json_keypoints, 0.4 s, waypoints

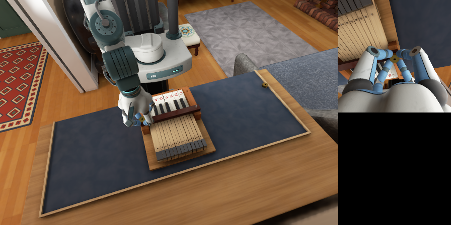R 406 -113 109, 0 0 -100, -87 -49 0, 21, tips 0 -20 157, 20 0 157, 0 20 158, -20 0 157. Base. Camera 751 -75 621, -55 11 -83, 29 96 -6
{"arm": {"points": [406.2, -112.3, 228.7, 423.8, -102.8, 108.6, 388.2, -122.9, 108.7], "thumb": [0.0, -19.7, 156.9], "index": [19.6, 0.0, 157.4], "middle": [0.0, 20.2, 157.7], "ring": [-20.4, 0.0, 157.3]}, "base": [0.0, 0.0, 0.000]}

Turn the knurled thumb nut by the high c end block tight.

{"arm": {"points": [406.1, -112.7, 229.7, 431.7, -101.3, 109.7, 380.8, -124.6, 109.7], "thumb": [0.0, -26.5, 157.0], "index": [27.6, 0.0, 157.0], "middle": [0.0, 28.0, 157.1], "ring": [-26.9, 0.0, 157.0]}}
